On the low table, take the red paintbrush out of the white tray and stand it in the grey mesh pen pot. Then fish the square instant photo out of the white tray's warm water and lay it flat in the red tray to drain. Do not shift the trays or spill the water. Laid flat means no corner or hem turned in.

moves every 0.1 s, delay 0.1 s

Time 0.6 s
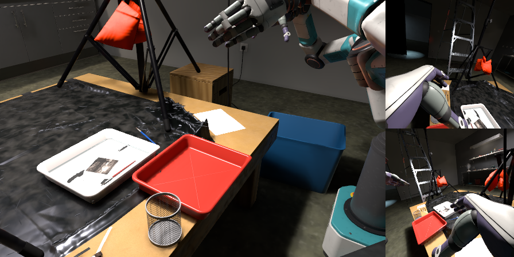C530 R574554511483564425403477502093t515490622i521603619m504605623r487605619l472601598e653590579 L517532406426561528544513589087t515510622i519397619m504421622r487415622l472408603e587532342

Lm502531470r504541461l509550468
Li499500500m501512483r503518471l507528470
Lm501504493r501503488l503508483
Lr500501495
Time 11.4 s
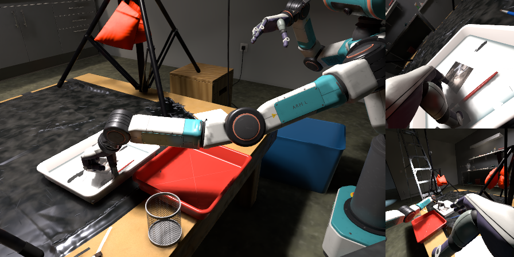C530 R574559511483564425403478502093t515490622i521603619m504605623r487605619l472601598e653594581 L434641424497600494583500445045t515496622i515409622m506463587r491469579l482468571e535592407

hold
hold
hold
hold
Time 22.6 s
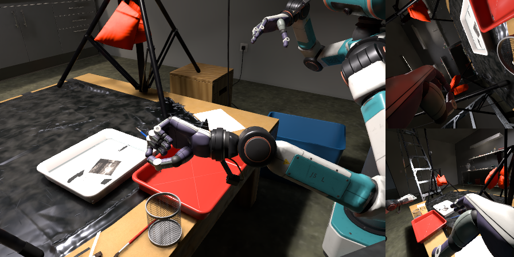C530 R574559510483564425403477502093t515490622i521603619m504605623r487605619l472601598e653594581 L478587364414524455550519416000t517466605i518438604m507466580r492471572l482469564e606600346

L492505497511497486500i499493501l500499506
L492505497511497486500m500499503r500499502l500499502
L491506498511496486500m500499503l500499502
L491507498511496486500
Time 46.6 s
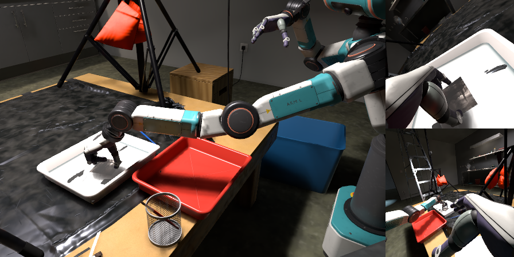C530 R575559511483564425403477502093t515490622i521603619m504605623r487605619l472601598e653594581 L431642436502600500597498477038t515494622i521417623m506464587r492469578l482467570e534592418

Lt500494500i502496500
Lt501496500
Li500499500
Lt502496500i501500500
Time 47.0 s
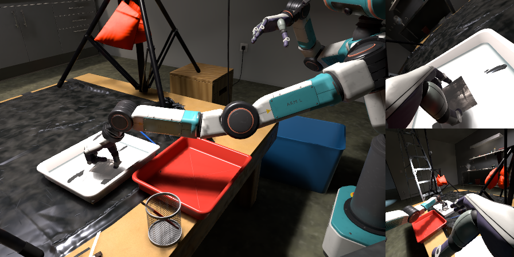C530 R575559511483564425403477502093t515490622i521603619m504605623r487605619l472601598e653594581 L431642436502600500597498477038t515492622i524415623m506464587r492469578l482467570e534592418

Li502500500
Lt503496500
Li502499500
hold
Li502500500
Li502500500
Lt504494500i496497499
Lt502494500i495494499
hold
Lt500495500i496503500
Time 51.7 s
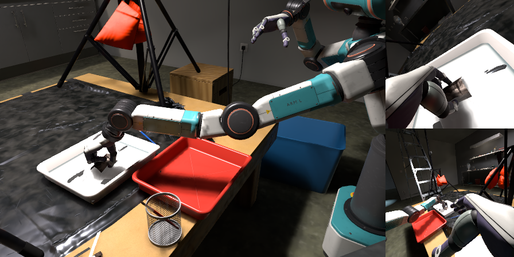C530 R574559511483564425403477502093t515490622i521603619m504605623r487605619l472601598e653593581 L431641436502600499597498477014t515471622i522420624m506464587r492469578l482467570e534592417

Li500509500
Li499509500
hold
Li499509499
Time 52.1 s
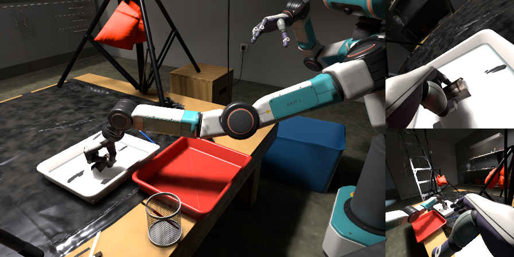C530 R574559511483564425403477502093t515490622i521603619m504605623r487605619l472601598e653593581 L431641436502600499597498477010t515470622i522426624m506464587r492469578l482467570e534592417

Li500510499
hold
hold
hold
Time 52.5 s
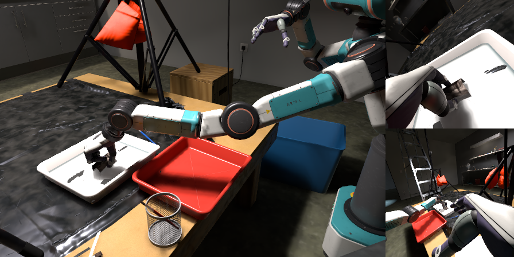C530 R575559511483564425403477502093t515490622i521603619m504605623r487605619l472601598e653594581 L431641436502600499597498477006t515470623i522435623m506464587r492469578l482467570e534592417

L500499500
L500497500
L500495500
L500493500
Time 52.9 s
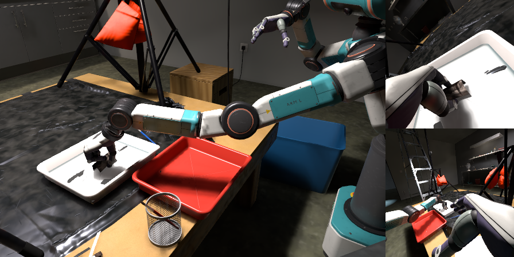C530 R574559511483564425403478502093t515490622i521603619m504605623r487605619l472601598e653594581 L431640436502600499597498477005t514470623i521435623m506464587r492469578l482467570e534592417

L501491499
L501489499
L500488500
L500488500
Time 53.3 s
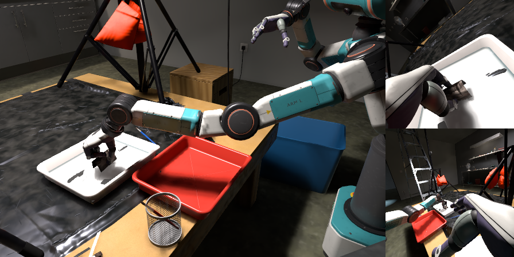C530 R574559511483564425403478502093t515490622i521603619m504605623r487605619l472601598e653594581 L432636436502600499597498477005t514470623i521436623m506464587r492469578l482467570e534592417

L500487500
L500487500
L501492500
hold
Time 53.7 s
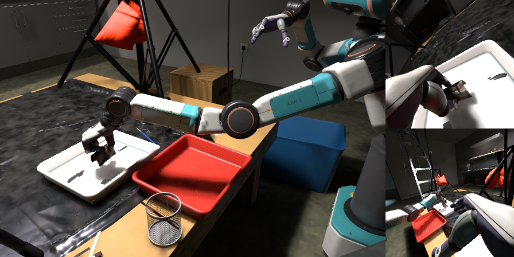C530 R574559511483564425403477502093t515490622i521603619m504605623r487605619l472601598e653593581 L432631436502600499597498477005t514470623i521436623m506464587r492469578l482467570e534590416

L500500500
hold
hold
L503494499501500503500
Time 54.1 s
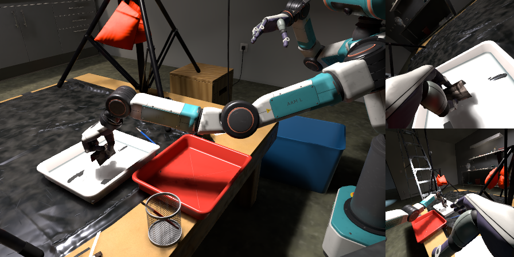C530 R574559511483564425403478502093t515490622i521603619m504605623r487605619l472601598e653594581 L431631436502600499597498477005t514470623i521436623m506464587r492469578l482467570e534590416

L505488498501500506500
L509483497502500508500
L513481496502500510500
L521482494502500510500
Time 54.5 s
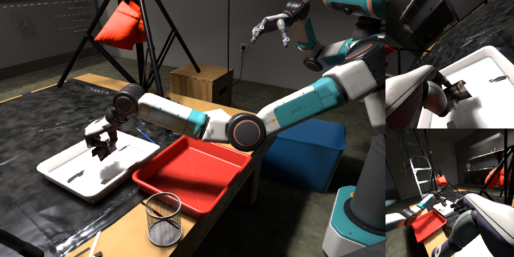C530 R574559511483564425403478502093t515490622i521603619m504605623r487605619l472601598e653594581 L434625435492600502597508477005t514470623i521436623m506464587r492469578l482467570e537597411

L529485494503500509500
L537490494502500508500
L542496493501500505500
L544499492501501504500
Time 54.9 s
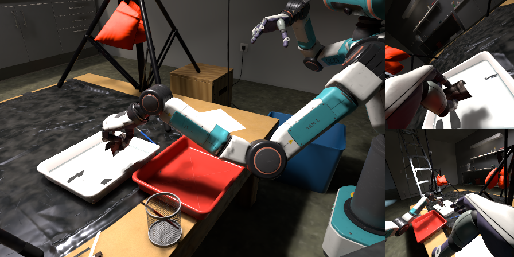C530 R574559511484564425403478502093t515490622i521603619m504605623r487605619l472601598e653594581 L450620432478597505595522478005t514470623i521436623m506464587r492469578l482467570e552613395

L545500492501501504500
L546501492501500503500
L545501492501500503500
L545500492501500503500
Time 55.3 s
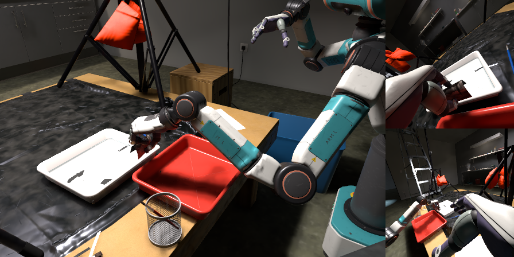C530 R574559511484564425403478502093t515490622i521603619m504605623r487605619l472601598e653594581 L469620428472596507593529478005t514470623i521436623m506464587r492469578l482467570e568622384

L545500492501500503500
L543501492501500504500
L541502493501500503500
L536505493
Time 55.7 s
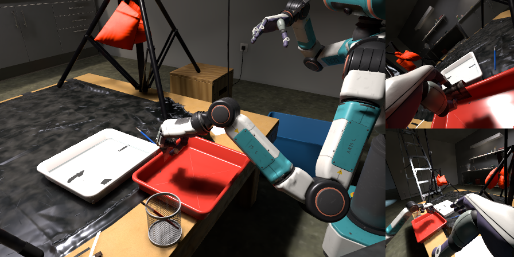C530 R574559511484564425403478502093t515490622i521603619m504605623r487605619l472601598e653594581 L489620424466594508591535478005t514470623i521436623m506464587r492469578l482467570e586628378

L530508493500500498500
L523512494499500494500
L517513495498500490500
L511514497497500489500
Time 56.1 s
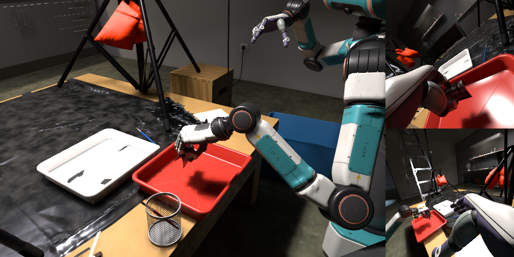C530 R574559511483564425403478502093t515490622i521603619m504605623r487605619l472601598e653594581 L500625421473596507593528478005t514470623i521436623m506464587r492469578l482467570e594629375

L508515497497500489500
L507515497498500489500
L506514497498500490500
L504511498498500491500
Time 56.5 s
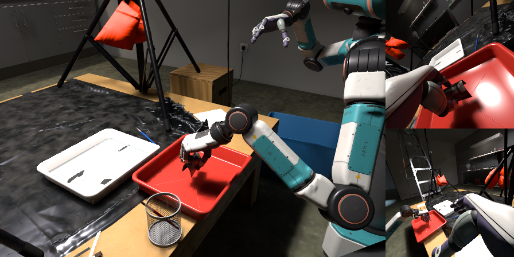C530 R574559511483564425403477502093t515490622i521603619m504605623r487605619l472601598e653594581 L503631420487599503596513477005t514470623i521436623m506464587r492469578l482467570e592627373

L503509499498500493500
L502511499499500496500
L501513499
L501512499
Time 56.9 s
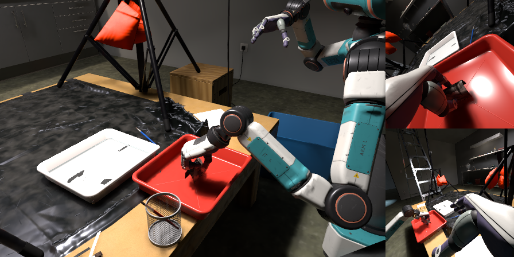C530 R574559511483564425403478502093t515490622i521603619m504605623r487605619l472601598e653594581 L504637419496600501597504477005t514470623i521436623m506464587r492469578l482467570e592627373

L501509500
hold
L500501500
hold
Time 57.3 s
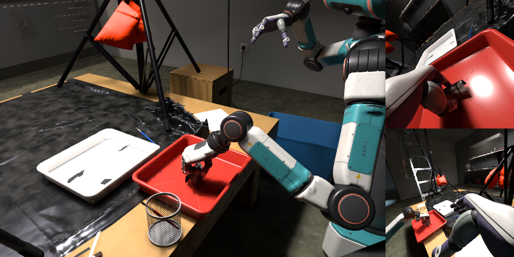C530 R574559511483564425403477502093t515490622i521603619m504605623r487605619l472601598e653594581 L505639419496600501597504477004t514469622i521436623m506464587r492469578l482467570e593627373

hold
Lt500509500i499494501
Lt500525501i499491501
Lt501524501i499490501
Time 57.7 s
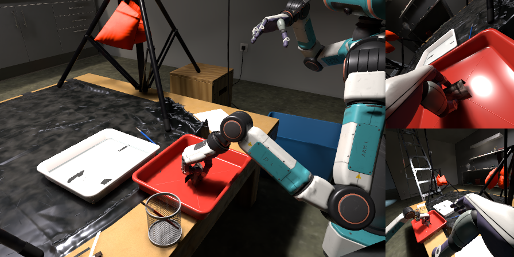C530 R574559511483564425403478502093t515490622i521603619m504605623r487605619l472601598e653594581 L505639419496600501597504477015t514477623i521430624m506464587r492469578l482467570e593627373

Lt501517500i500491500
Lt500509499i500491500
Lt500503499i500491500
Li500491499
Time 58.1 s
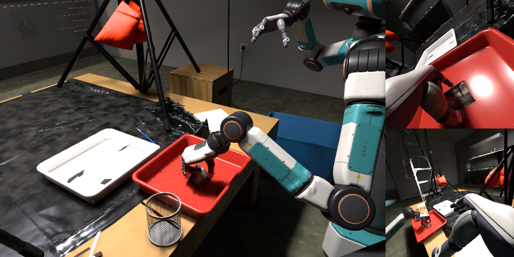C530 R574559511483564425403478502093t515490622i521603619m504605623r487605619l472601598e653594581 L505640419496600501597504477037t515495623i521421624m506464587r492469578l482467570e593627373

Li500491499
hold
hold
L500488500
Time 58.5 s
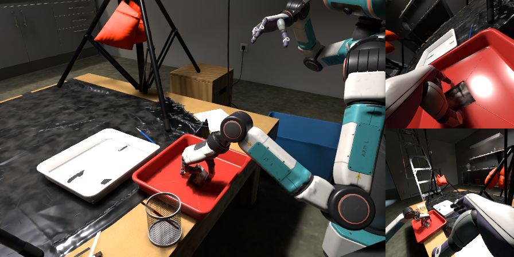C530 R574559511483564425403478502093t515490622i521603619m504605623r487605619l472601598e653594581 L505639419496600501597504477043t515495622i521411623m506464587r492469578l482467570e593627373

L501478500e490497500
L507475499
L512477497
L513483497
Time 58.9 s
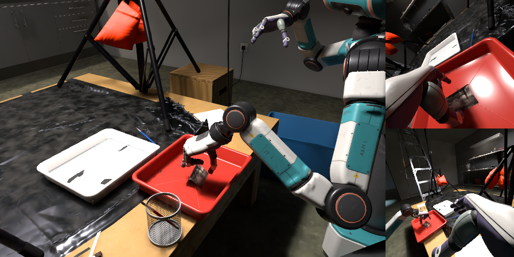C530 R574559511483564425403477502093t515490622i521603619m504605623r487605619l472601598e653594581 L507630419495600501597505477043t515495622i521411623m506464587r492469578l482467570e590626372

L510490498
L505495499
L502498499
hold
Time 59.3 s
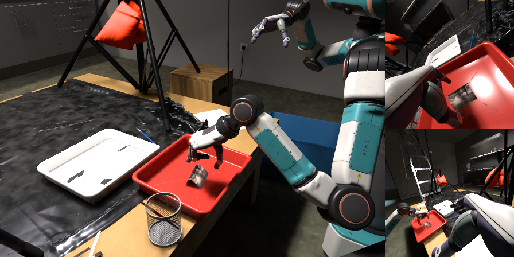C530 R574559511483564425403478502093t515490622i521603619m504605623r487605619l472601598e653594581 L510627418496600501597505477043t515495622i521411623m506464587r492469578l482467570e591625371

hold
Lm499504501r499502502l502503499
Lm499499505r499498507l502502501
Lm499494509r498495509l498497507
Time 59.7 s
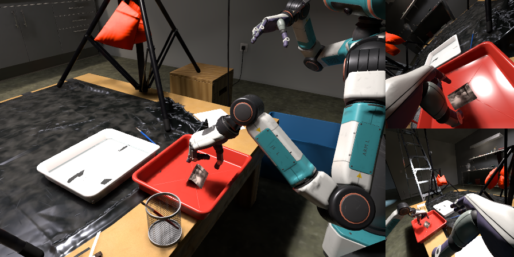C530 R574559511483564425403478502093t515490622i521603619m504605623r487605619l472601598e653594581 L510627418496600501597504477042t515495622i521411623m506466588r491470579l482469570e591625371

Lm499494509r498495509l498497508
Lm500493509r498494509l498497508
Lm500492508r499494508l498495507
Lm500492508r500493508l498495507
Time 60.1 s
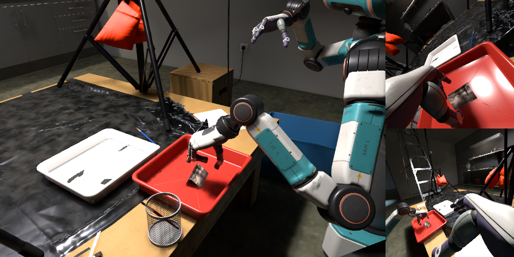C530 R574559511483564425403478502093t515490622i521603619m504605623r487605619l472601598e653594581 L510627418496600501597504477046t515495622i521411623m505457600r489462592l480466580e591625371

Lm500491508r500492508l498494507
Lm501491507r500492507l499494506
Lm500490507r500491507l500493506
Lm499490506r500491506l500493506
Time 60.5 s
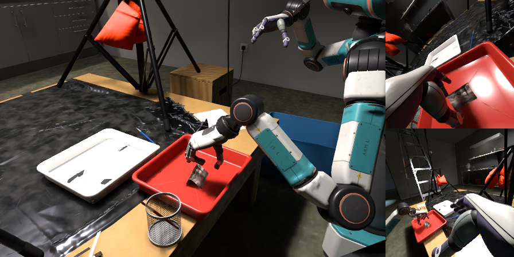C530 R574559511483564425403478502093t515490622i521603619m504605623r487605619l472601598e653594581 L510627418496600501597504477051t515495622i521411623m505447608r489454600l478459587e591625371

Lm499489506r500491506l500492505
Lm499505501r500505500l501504500
Lm500495504r499498503l501504500
Lm500488504r499490505l500501502
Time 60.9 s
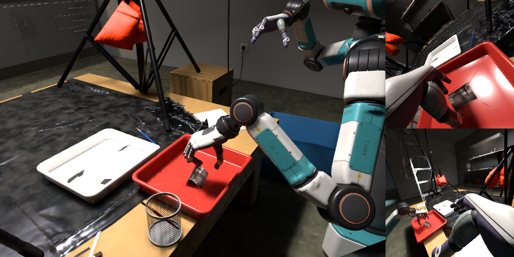C530 R574559511483564425403478502093t515490622i521603619m504605623r487605619l472601598e653594581 L510627418496600501597504477054t515495622i521411623m504442614r489450605l479457591e591625371

Lm500489505r500490505l499492505
Lm500488504r500489505l499492505
Lm500488503r500489504l499491504
Lm500488502r500489503l499491504
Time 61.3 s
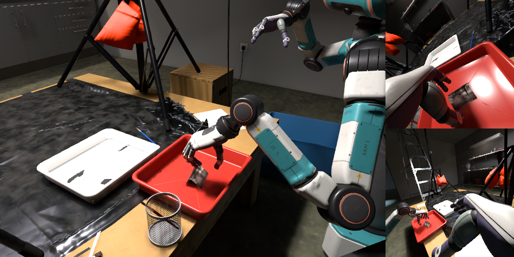C530 R574559511483564425403478502093t515490622i521603619m504605623r487605619l472601598e653594581 L510627418496600501597504477062t515495622i521411623m504425620r488435612l478449596e591625371

Lm500488502r500488503l499491503
Lm500491501r500491502l499493503
Lm500493501r500493502l500495502
Lm500496501r500495502l500497502
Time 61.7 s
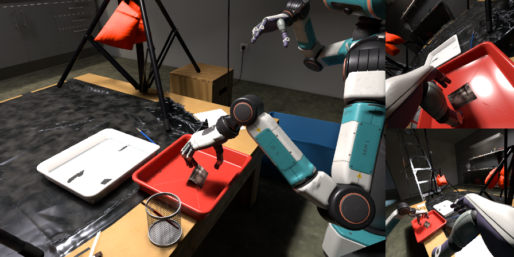C530 R574559511483564425403478502093t515490622i521603619m504605623r487605619l472601598e653594581 L510627418496600501597504477069t515495622i521411623m504412622r488423615l477439600e591625371

Lr500496502l500497502
Lr500496502l500497502
Ll499505501
Lr500496501l500504501
